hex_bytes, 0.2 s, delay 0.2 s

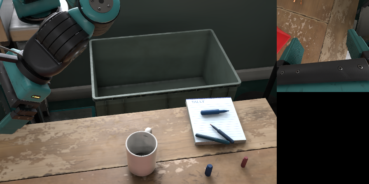R -264 428 404, -73 65 -21, -48 -27 83, 94. Camera 743, -1 70 71, 100 1 0

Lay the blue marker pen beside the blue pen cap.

78B7E47C580C7D68D50DA
